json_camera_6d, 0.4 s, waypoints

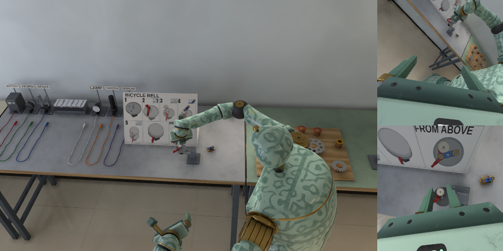R -45 83 1862, -6 37 93, 97 -19 14, 31. L -54 360 1276, 5 -11 99, 85 -52 -10, 110. Base. Camera 1433, -5 -74 -67
{"right": {"position": [-0.045, 0.083, 1.862], "rotation": [-0.231, -0.910, 0.343, 0.971, -0.194, 0.139], "gripper": 0.031}, "left": {"position": [-0.054, 0.360, 1.276], "rotation": [-0.524, -0.849, -0.064, 0.850, -0.517, -0.101], "gripper": 0.110}, "base": [0.000, 0.000, 0.000]}

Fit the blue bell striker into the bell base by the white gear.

{"right": {"position": [-0.003, 0.051, 1.857], "rotation": [-0.576, -0.757, 0.309, 0.799, -0.441, 0.409], "gripper": 0.040}, "left": {"position": [-0.053, 0.359, 1.276], "rotation": [-0.523, -0.850, -0.064, 0.851, -0.516, -0.100], "gripper": 0.110}, "base": [0.000, 0.000, 0.000]}
